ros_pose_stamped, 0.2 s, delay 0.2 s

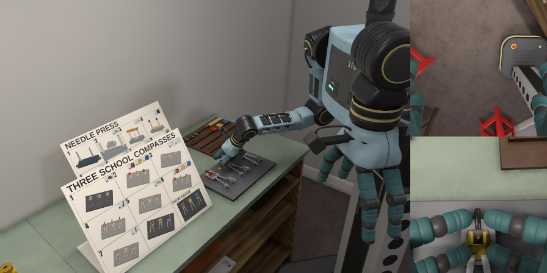R 394 -312 37, 31 -39 -87, -78 -62 0, 8, tips 19 -12 109, 19 12 109, -19 14 109, -19 -15 109. L 352 448 468, 0 0 -100, 0 -100 0, 112, tips 19 66 131, 19 -66 131, -19 -66 131, -19 66 131. Base. Camera 622 794 814, -12 -85 -51, -98 17 -5
right_pose: {position: {x: 0.3942, y: -0.3117, z: 0.0366}, orientation: {x: 0.870, y: -0.420, z: 0.234, w: 0.113}}
right_gripper: {position: 0.0082}
right_thumb: {thumb_x: 0.0187, thumb_y: -0.0124, thumb_z: 0.1089}
right_index: {index_x: 0.0186, index_y: 0.0120, index_z: 0.1086}
right_middle: {middle_x: -0.0186, middle_y: 0.0144, middle_z: 0.1088}
right_ring: {ring_x: -0.0186, ring_y: -0.0145, ring_z: 0.1089}
left_pose: {position: {x: 0.3519, y: 0.4484, z: 0.4680}, orientation: {x: 1.000, y: 0.000, z: -0.001, w: 0.001}}
left_gripper: {position: 0.1117}
left_thumb: {thumb_x: 0.0186, thumb_y: 0.0661, thumb_z: 0.1311}
left_index: {index_x: 0.0186, index_y: -0.0661, index_z: 0.1310}
left_middle: {middle_x: -0.0186, middle_y: -0.0661, middle_z: 0.1310}
left_ring: {ring_x: -0.0186, ring_y: 0.0661, ring_z: 0.1310}
base: {forward: 0.0000, left: 0.0000, turn_left: 0.000}

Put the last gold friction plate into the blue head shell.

right_pose: {position: {x: 0.3935, y: -0.3123, z: 0.0363}, orientation: {x: 0.870, y: -0.420, z: 0.234, w: 0.113}}
right_gripper: {position: 0.0181}
right_thumb: {thumb_x: 0.0187, thumb_y: -0.0175, thumb_z: 0.1091}
right_index: {index_x: 0.0186, index_y: 0.0163, index_z: 0.1091}
right_middle: {middle_x: -0.0186, middle_y: 0.0162, middle_z: 0.1091}
right_ring: {ring_x: -0.0186, ring_y: -0.0163, ring_z: 0.1091}
left_pose: {position: {x: 0.3518, y: 0.4483, z: 0.4680}, orientation: {x: 1.000, y: 0.000, z: -0.001, w: 0.001}}
base: {forward: 0.0000, left: 0.0001, turn_left: 0.000}
